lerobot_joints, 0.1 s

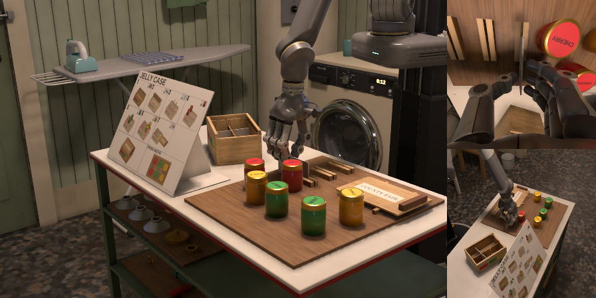R joints -39 47 -12 107 12 28 -11, 525 263 76, 7 2 -100, 95 31 8, 12, tips 0 -19 176, 30 17 178, 0 17 178, -30 17 178. Torso joints 835. Base. Camera 1110 1615 610, -27 -91 -33, -95 29 -4
{"j1.pos": -39.4, "j2.pos": 47.1, "j3.pos": -11.9, "j4.pos": 106.7, "j5.pos": 12.1, "j6.pos": 27.9, "j7.pos": -11.0, "grip.pos": 8, "thumb_x.pos": 0.0, "thumb_y.pos": -18.8, "thumb_z.pos": 175.9, "index_x.pos": 30.3, "index_y.pos": 17.1, "index_z.pos": 177.9, "middle_x.pos": 0.0, "middle_y.pos": 16.7, "middle_z.pos": 177.7, "ring_x.pos": -30.3, "ring_y.pos": 16.7, "ring_z.pos": 177.8, "t1.pos": 835.1, "forward.pos": 0.0, "left.pos": 0.0, "turn_left.pos": 0.0}

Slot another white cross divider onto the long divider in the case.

{"j1.pos": -39.3, "j2.pos": 47.1, "j3.pos": -11.8, "j4.pos": 106.7, "j5.pos": 12.1, "j6.pos": 27.9, "j7.pos": -11.1, "grip.pos": 3, "thumb_x.pos": 0.0, "thumb_y.pos": -13.8, "thumb_z.pos": 175.9, "index_x.pos": 30.3, "index_y.pos": 13.1, "index_z.pos": 177.8, "middle_x.pos": 0.0, "middle_y.pos": 12.7, "middle_z.pos": 177.7, "ring_x.pos": -30.3, "ring_y.pos": 12.7, "ring_z.pos": 177.8, "t1.pos": 835.1, "forward.pos": -0.2, "left.pos": 0.0, "turn_left.pos": 0.0}
